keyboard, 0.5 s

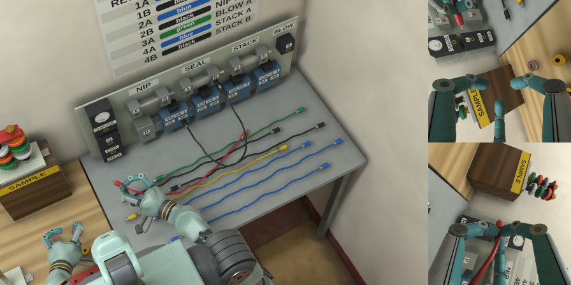R -287 1598 793, -86 6 51, 6 -97 22, 5, tips 0 -11 132, 8 5 133, -10 6 133. L -433 1620 662, -5 43 90, 36 85 -38, 41, tips 0 29 133, 24 -14 133, -25 -14 132. Base. Camera 1761, -1 86 51, 100 1 0

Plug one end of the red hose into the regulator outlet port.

R> a49 f19 w27 i1 q5 l15 x5
